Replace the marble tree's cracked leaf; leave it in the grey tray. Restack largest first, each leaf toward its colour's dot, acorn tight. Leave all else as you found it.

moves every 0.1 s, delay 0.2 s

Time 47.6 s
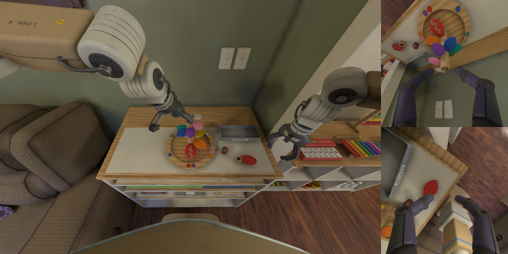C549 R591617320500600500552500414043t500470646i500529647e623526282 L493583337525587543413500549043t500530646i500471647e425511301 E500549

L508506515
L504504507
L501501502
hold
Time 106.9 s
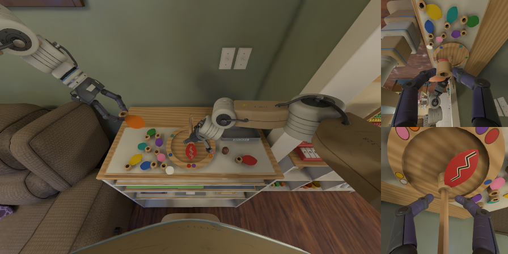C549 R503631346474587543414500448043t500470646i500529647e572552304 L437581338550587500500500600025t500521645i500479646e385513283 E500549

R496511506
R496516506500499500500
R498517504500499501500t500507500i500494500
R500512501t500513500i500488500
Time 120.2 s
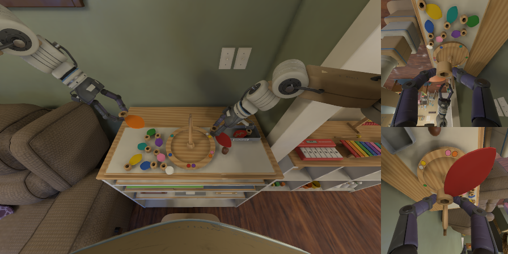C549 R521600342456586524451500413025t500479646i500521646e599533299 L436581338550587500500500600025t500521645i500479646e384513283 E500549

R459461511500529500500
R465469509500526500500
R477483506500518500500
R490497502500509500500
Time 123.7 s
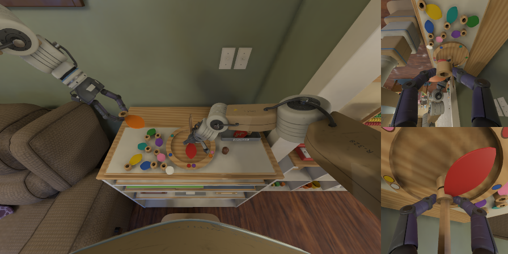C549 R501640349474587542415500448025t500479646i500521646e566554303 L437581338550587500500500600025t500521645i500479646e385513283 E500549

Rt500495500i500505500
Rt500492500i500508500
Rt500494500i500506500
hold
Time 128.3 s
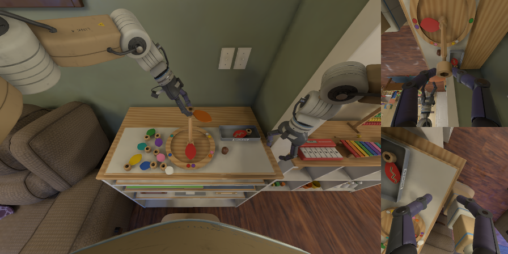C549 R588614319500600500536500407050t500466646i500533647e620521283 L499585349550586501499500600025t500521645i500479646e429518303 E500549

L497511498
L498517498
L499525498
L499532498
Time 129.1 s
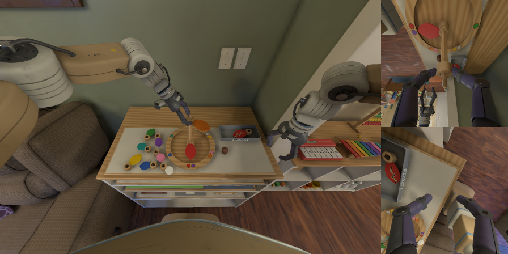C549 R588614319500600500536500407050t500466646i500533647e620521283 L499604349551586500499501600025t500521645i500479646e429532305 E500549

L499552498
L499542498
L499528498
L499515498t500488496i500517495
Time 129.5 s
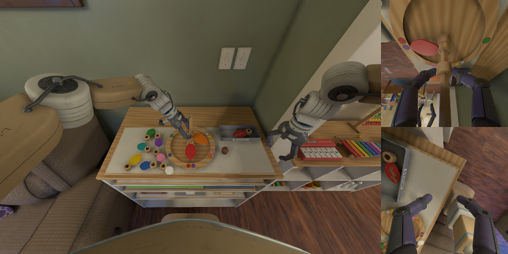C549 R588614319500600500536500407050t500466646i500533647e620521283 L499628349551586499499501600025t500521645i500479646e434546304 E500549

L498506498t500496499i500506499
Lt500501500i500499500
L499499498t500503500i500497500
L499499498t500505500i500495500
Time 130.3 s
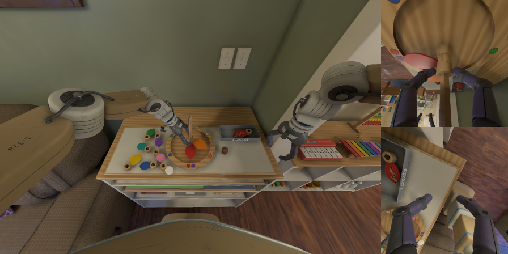C549 R588614319500600500536500407050t500466646i500533647e620521283 L499634349551586500499501600039t500528645i500473646e436549304 E500549

hold
L498498498t500500501
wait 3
L495490498
L490482498
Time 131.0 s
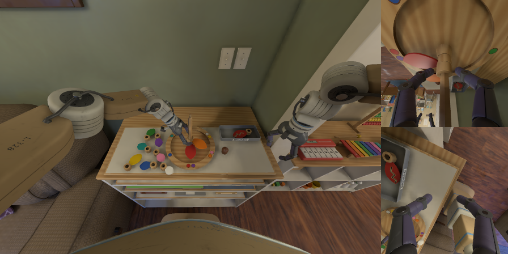C549 R588614319500600500536500407050t500466646i500533647e620521283 L499634349551586500499501600042t500530646i500471647e435549304 E500549

L478476496500499499500
L464476493500497500500e459480501
L450485485500494500500e443484494
L442498477499492500500e437494486
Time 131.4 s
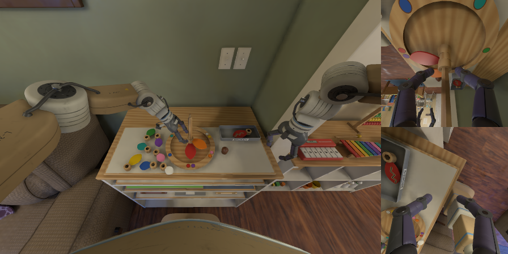C549 R588614319500600500536500407050t500466646i500533647e620521283 L490626348551586502497500600042t500530646i500471647e422543305 E500549

Re498498502 L437506471499490500500e434502479
L436510468500488500500e436503471
L436511467500488500500e442504467
L436513467499488500500
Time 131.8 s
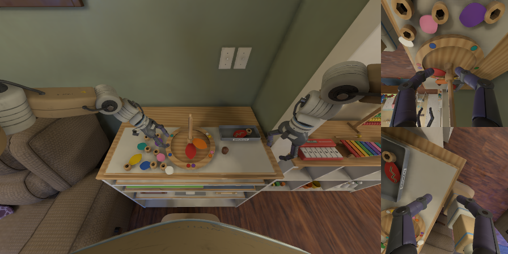C549 R588614319500600500536500407050t500466646i500533647e620520283 L465628338550586510481500598042t500530646i500471647e394541296 E500549

L436512468499488500500
L437512468500487501500
L438512468500487501500
L443513471499489500500
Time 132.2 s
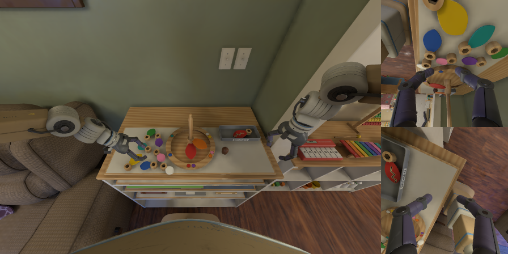C549 R588614319500600500536500407050t500466646i500533647e621521283 L438633325547586519463500593042t500530646i500471647e372544276 E500549

L455514477499491500500
L472514486500494501500
L489509494500497501500
L498505498
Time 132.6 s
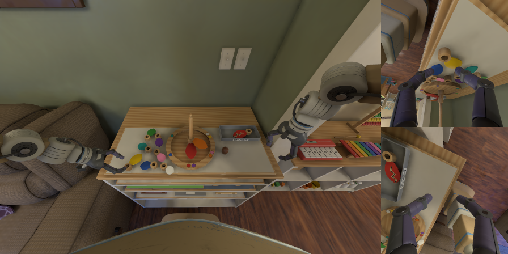C549 R588614320500600500536500407050t500466646i500533647e621521284 L419640316544586524451500587042t500530646i500471647e364545261 E500549

hold
hold
hold
hold
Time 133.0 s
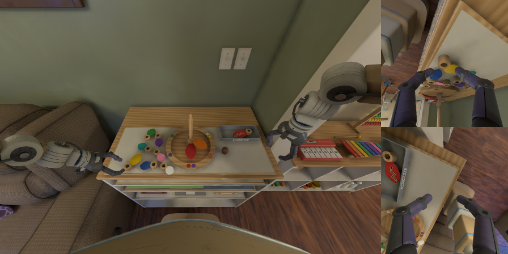C549 R588614320500600500536500407050t500466646i500533647e621521283 L418641315543587525450500587042t500530646i500471647e364546261 E500549

hold
L502499501
hold
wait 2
L505505501
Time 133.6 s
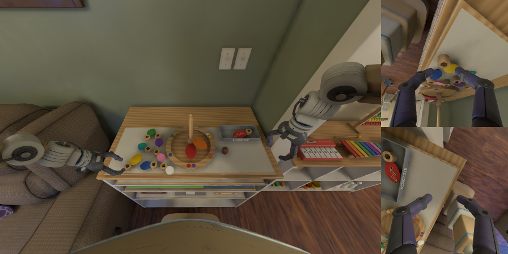C549 R588614320500600500536500407050t500466646i500533647e621521283 L418641316543587525450500587042t500530646i500471647e364546261 E500549

L509512504
L510517504
L507517503t500493500i500506500e509508515
L503512501t500487500i500512500
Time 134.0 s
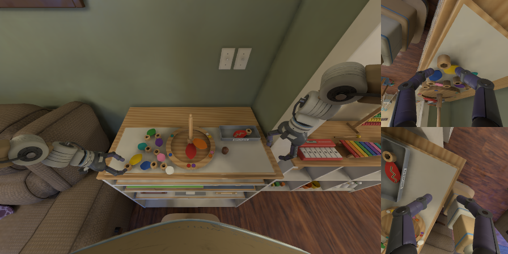C549 R588614320500600500536500407050t500466646i500533647e621521283 L421645317543587524450500587042t500530646i500471647e366549265 E500549

L501506500i500512500
Lt500496499i500505499
Lt500493496i500513495
Lt500487494i500521491
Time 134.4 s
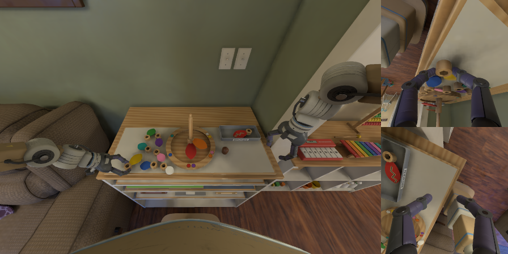C549 R588614320500600500536500407050t500466646i500533647e621521283 L422650318543587525450500587027t500521647i500477648e368550267 E500549

Lt500484493i500523490
L500497499t500483494i500523491
L501491499
L504482501i500523491
L513471507500502500500
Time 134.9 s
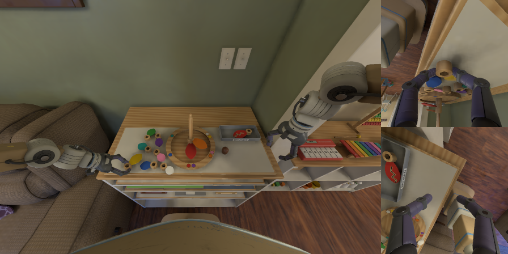C549 R588614320500600500536500407050t500466646i500533647e621521283 L422649318543587525450500587025t500521646i500479646e367549267 E500549

L523462513500505500500
L535458521500507500500
L544458526500508500500
L549457529500509500500e529480539
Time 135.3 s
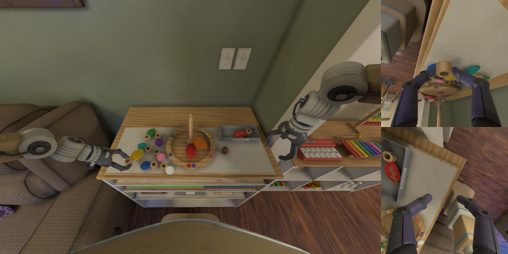C549 R588614320500600500536500407050t500466646i500533647e621521283 L429637322544587523454500589025t500520646i500479646e369544272 E500549

L549457529500509500500e533477541
L547458527500509500500
L548458527500509500500
L548457528500509500500
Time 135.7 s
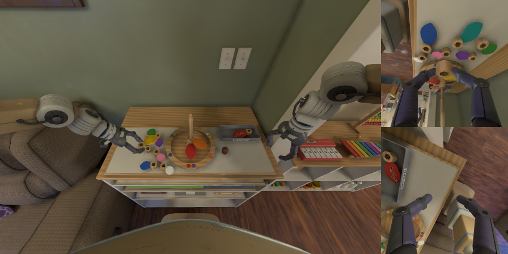C549 R588614319500600500536500407050t500466646i500533647e620520283 L451617336547587516468500595025t500520646i500479646e382535287 E500549

L548457529500509500500
L548458529500509499500
L548458528501509499500
L548459522501508500500
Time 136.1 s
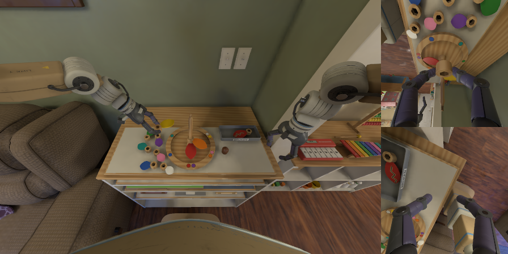C549 R588614319500600500536500407050t500466646i500533647e620520283 L469602347549587510479500598025t500520646i500479646e402526299 E500549

L547461515501508500500
L545469500501508500500
L539479486501507500500
L526492483500505499500
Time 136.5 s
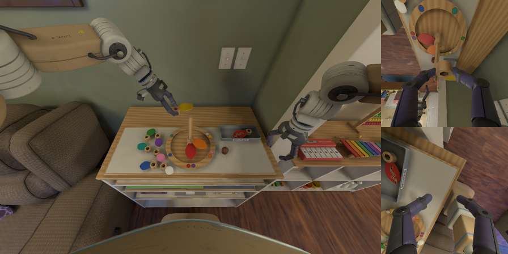C549 R588614319500600500536500407050t500466646i500533647e620520283 L489586355550587504492500600025t500520646i500479646e427518302 E500549

L513502488
L504506494500501500500
L500504497
hold
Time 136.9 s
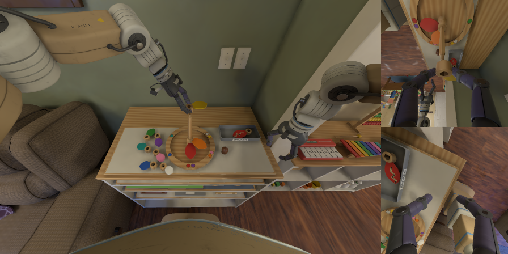C549 R588614319500600500536500407050t500466646i500533647e620520283 L499583350550587501498500600025t500520646i500479646e431517303 E500549

hold
hold
hold
hold
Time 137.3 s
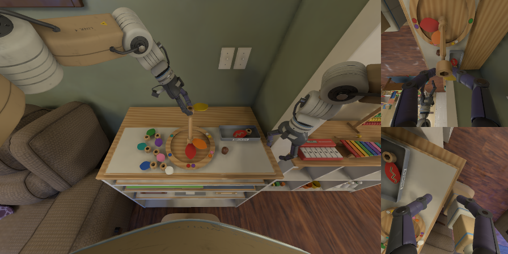C549 R588614319500600500536500407050t500466646i500533647e620520283 L500584350550587501498500600025t500520646i500479646e431517302 E500549

L498499498
L497499497
L497499497
hold
hold
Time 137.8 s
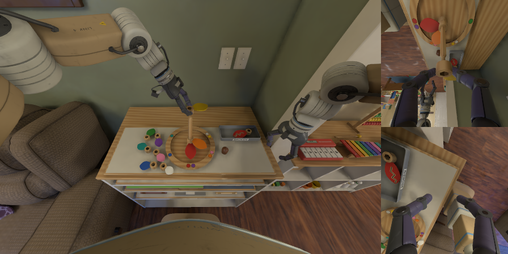C549 R588614319500600500536500407050t500466646i500533647e620520283 L499584350550587501498500600025t500520646i500479646e430517302 E500549

L499501497
L500503497500499499500
L500508497
L500513497501499499500
L499520498
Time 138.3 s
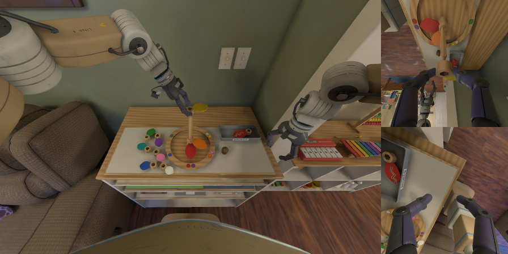C549 R588614319500600500536500407050t500466646i500533647e620520283 L499586350550586501497500600025t500520646i500479646e429519303 E500549

L499525498
L499535498
L499544498
L498551498
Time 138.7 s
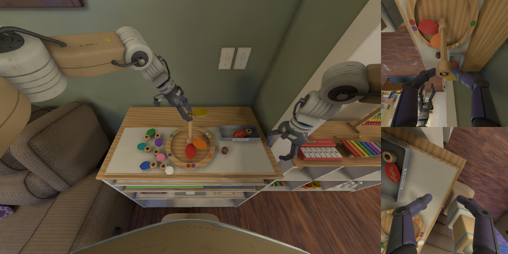C549 R588614319500600500536500407050t500466646i500533647e620520283 L500595349551586502497500600025t500520646i500479646e428526304 E500549

L498553498
L499548498
L499542498
L498528498
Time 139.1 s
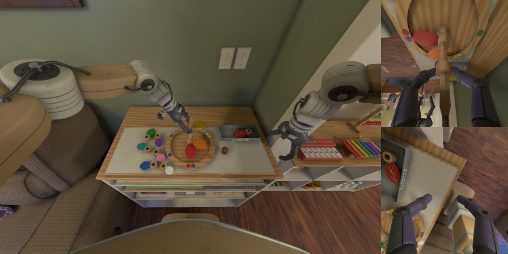C549 R588614319500600500536500407050t500466646i500533647e620520283 L500618349551586502497500600025t500520646i500479646e431540305 E500549

L499515498t500488496i500518494
L499505498t500496499i500506499
L499501499t500501500i500499500
Lt500503500i500497500
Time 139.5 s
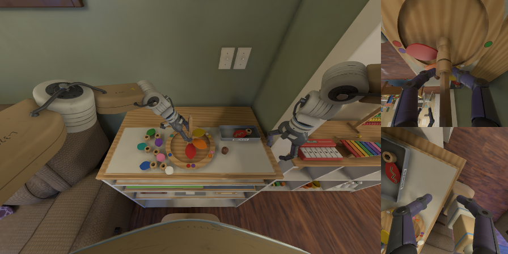C549 R588614319500600500536500407050t500466646i500533647e620520283 L500629349551586502497500600025t500521646i500479646e433546305 E500549

Lt500505500i500495500
Lt500508500i500493500
Li500495500
hold
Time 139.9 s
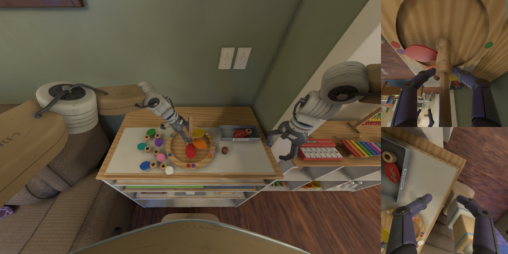C549 R588614319500600500536500407050t500466646i500533647e620520283 L500629349551586502497499600034t500525646i500475647e433546305 E500549

Lt500501500
hold
L499497498
hold
hold
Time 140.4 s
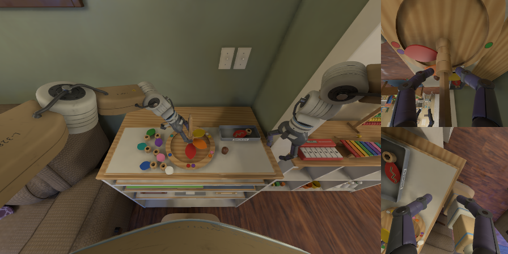C549 R588614319500600500536500407050t500466646i500533647e620520283 L500629349551586502497499600043t500530646i500471647e433546305 E500549

hold
L495492497
L491484497
L479477498500499500500e480483502
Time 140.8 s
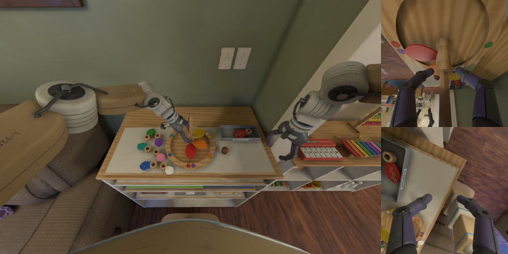C549 R588614319500600500536500407050t500466646i500533647e620520283 L499628349551586502497499600043t500530646i500471647e432545305 E500549

L466477499499496500500e469481498
L451488501499490500500e457489495
L442503503500485500500
L436513506500480500500
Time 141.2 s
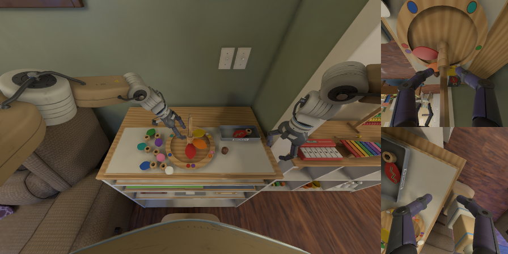C549 R588614319500600500536500407050t500466646i500533647e620520283 L486620350550586506489500599043t500530646i500471647e418538304 E500549

L436518507499478500500
L436521507499477500500
L436521508500476500500
L437521508500476501500
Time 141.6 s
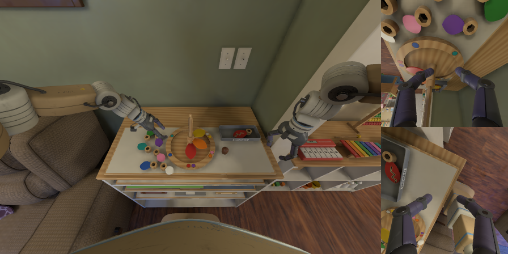C549 R588614319500600500536500407050t500466646i500533647e621520283 L460628354546586520459500591043t500530646i500471647e398543297 E500549

L441521508500478501500
L457520507500483500500e490509491
L473518505500489500500e499508498
L489510504500495501500e504508501
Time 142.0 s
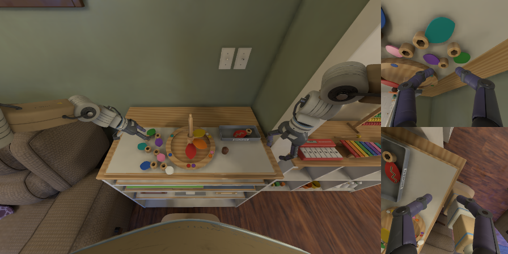C549 R588614319500600500536500407050t500466646i500533647e621521283 L436638358538586533433501574043t500530646i500471647e388549291 E500549

L497505501e504506501
Le503502501
hold
L501498499
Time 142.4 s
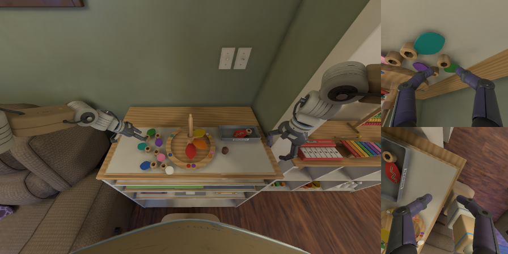C549 R588614319500600500536500407050t500466646i500533647e620520283 L433641359535587535430500571043t500530646i500471647e388550290 E500549

hold
L501500499
L503505502
L506511505
L507516505
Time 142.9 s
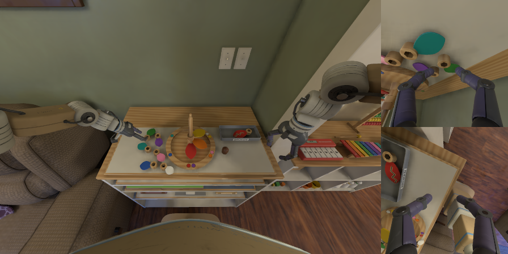C549 R588614319500600500536500407050t500466646i500533647e620520283 L433641359535587535430500571043t500530646i500471647e389551291 E500549

L504517503501499500500t500494500i500506500
L502512500t500488500i500512500
L501506499t500488500i500512500
Lt500497499i500504499
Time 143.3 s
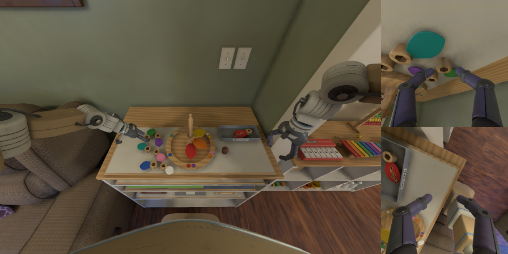C549 R588614319500600500536500407050t500466646i500533647e620520283 L435648362535587535429500571037t500527646i500473647e393556292 E500549

Lt500494497i500511496
Lt500487495i500520492
Lt500484494i500523491
hold
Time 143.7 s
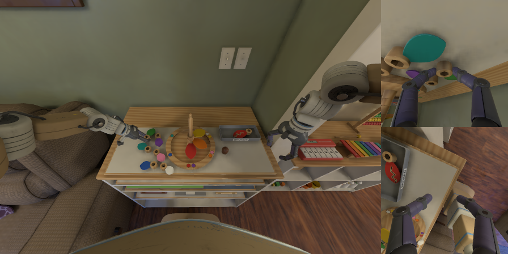C549 R588614319500600500536500407050t500466646i500533647e620520283 L435649362535587535429500571026t500522646i500479646e394557293 E500549

Lt500484494i500524491
L500498499
L501498500
hold
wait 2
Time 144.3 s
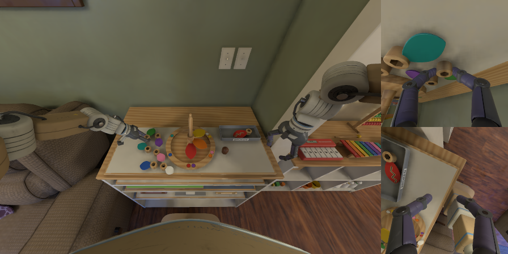C549 R588614319500600500536500407050t500466646i500533647e620520283 L436649362535587535429500571025t500521645i500479646e394557293 E500549

L500491498
L502482498
L510470496500499500500
L520460494500497500500
L531453492500496500500e501474506
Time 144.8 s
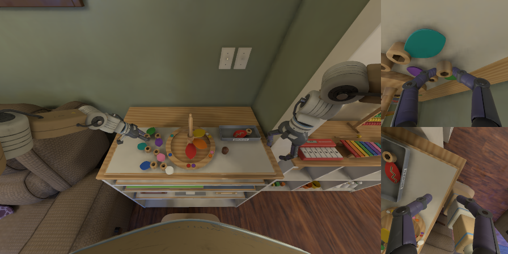C549 R588614319500600500536500407050t500466646i500533647e621520283 L436645362535587536429500570025t500521645i500479646e392553292 E500549

L540451490499495500500
L544449490499495500500
L544450490500494500500
L545449490500494500500
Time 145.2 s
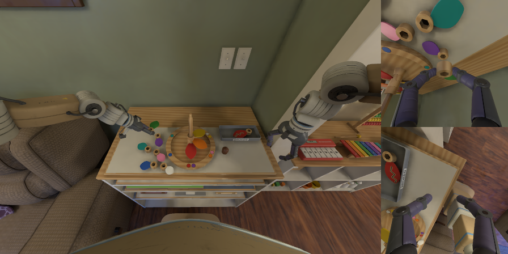C549 R588614319500600500536500407050t500466646i500533647e620520283 L450625359533587538424500566025t500521645i500479646e393542295 E500549

L544450490499495500500
L544449490499495500500e534469512
L544452489500494500500e539468510
L546454489500494500500
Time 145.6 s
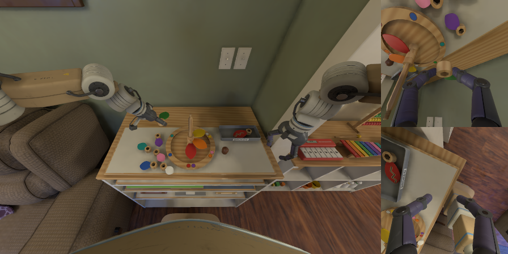C549 R588614319500600500536500407050t500466646i500533647e620520283 L469604355529587541419500559025t500521645i500479646e405530300 E500549

L548458489499494500500
L546468489500495499500
L542478489500496499500
L528491492500497500500
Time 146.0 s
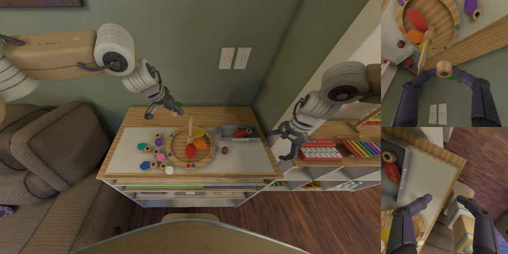C549 R588614319500600500536500407050t500466646i500533647e620520283 L489586351526587543414500552025t500521645i500479646e423518303 E500549

L515501495500498500500
L504505498
L500503499
hold
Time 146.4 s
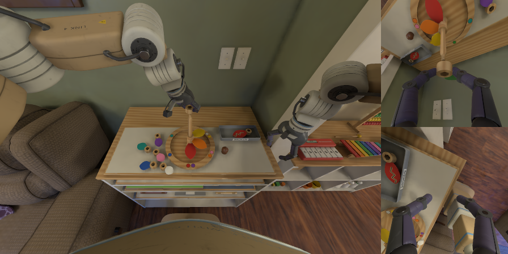C549 R588614319500600500536500407050t500466646i500533647e619520283 L499583349524587544412500548025t500521645i500479646e432518303 E500549

hold
hold
hold
hold
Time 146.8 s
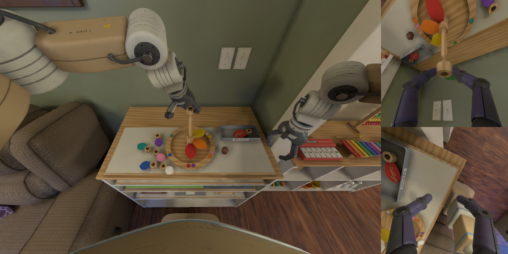C549 R588614319500600500536500407050t500466646i500533647e620520283 L500584349524587544412500548025t500521645i500479646e432518303 E500549

L497499498
hold
hold
L498499499
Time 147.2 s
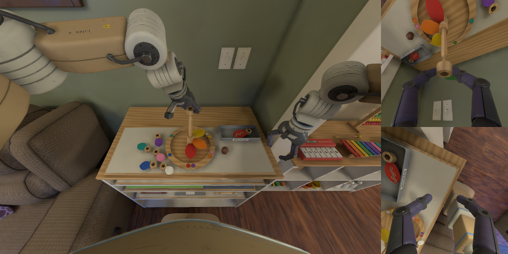C549 R588614319500600500536500407050t500466646i500533647e620520283 L499584349524587544412500548025t500521645i500479646e432518303 E500549

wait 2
L499502498
L499506497501499499500
L499511497
L498517498
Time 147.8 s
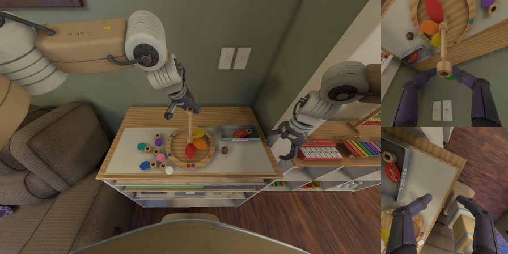C549 R588614319500600500536500407050t500466646i500533647e620520283 L499586349524586544412500548025t500521645i500479646e432519303 E500549

L498526499
L499534499
L499544499e503525504
L499552498
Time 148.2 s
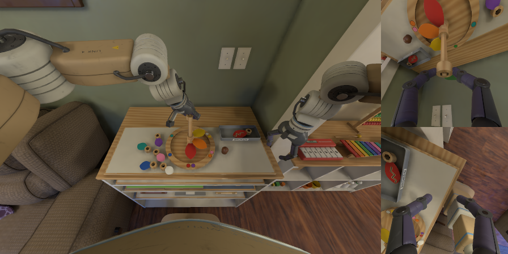C549 R588614319500600500536500407050t500466646i500533647e620520283 L499597349524586544412500548025t500521645i500479646e431526304 E500549

L499551498
L498545498
L498530499
L499515498t500488496i500518493
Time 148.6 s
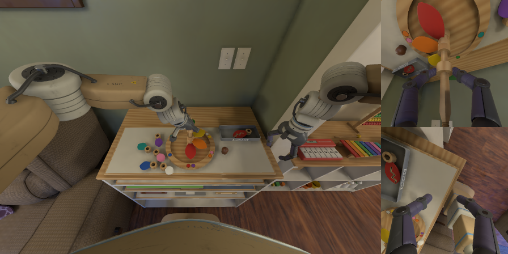C549 R588614319500600500536500407050t500466646i500533647e620521283 L499619349524586544412500548025t500521645i500479646e433539305 E500549

L499506498t500496499i500506498
Lt500501500i500499500
L499499499t500503500i500497500
Lt500505500i500496500
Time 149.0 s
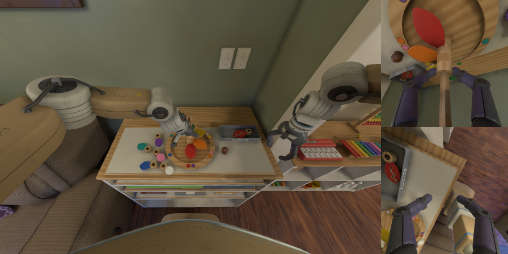C549 R588614319500600500536500407050t500466646i500533647e620521283 L499623349524586545412500548028t500523646i500478647e433542305 E500549

Lt500508500i500492500
Lt500506500i500494500
Lt500503500
hold
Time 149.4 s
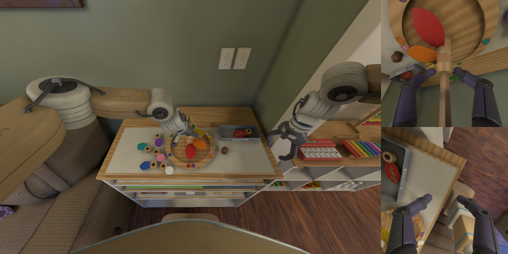C549 R588614319500600500536500407050t500466646i500533647e620521283 L499623349525586545412500548043t500530646i500471647e433542305 E500549

hold
L497491496
L494483492
L487478485500502500500
L478478480500506500500
